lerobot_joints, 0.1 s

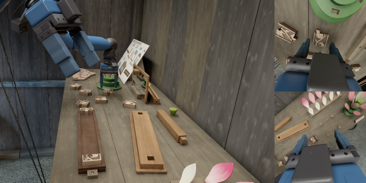R joints 10 -9 142 0 -98 0, 439 -279 330, 56 -10 -82, -17 -98 0, 94. L joints 38 10 76 0 -86 64, 406 468 56, 0 0 -100, 98 21 0, 68. Torso joints 845. Base. Camera 543 -712 423, 2 95 -31, 100 0 8
{"right_j1.pos": 10.1, "right_j2.pos": -9.2, "right_j3.pos": 141.8, "right_j4.pos": 0.1, "right_j5.pos": -97.9, "right_j6.pos": 0.0, "right_grip.pos": 100, "left_j1.pos": 37.8, "left_j2.pos": 9.8, "left_j3.pos": 76.1, "left_j4.pos": 0.0, "left_j5.pos": -85.9, "left_j6.pos": 64.5, "left_grip.pos": 72, "t1.pos": 845.0, "forward.pos": 0.0, "left.pos": 0.0, "turn_left.pos": 0.0}

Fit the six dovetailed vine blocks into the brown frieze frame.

{"right_j1.pos": 10.0, "right_j2.pos": -9.1, "right_j3.pos": 141.8, "right_j4.pos": 0.0, "right_j5.pos": -97.9, "right_j6.pos": 0.0, "right_grip.pos": 100, "left_j1.pos": 37.9, "left_j2.pos": 10.7, "left_j3.pos": 71.7, "left_j4.pos": 0.0, "left_j5.pos": -82.3, "left_j6.pos": 64.3, "left_grip.pos": 72, "t1.pos": 845.0, "forward.pos": -0.2, "left.pos": 0.0, "turn_left.pos": 0.0}
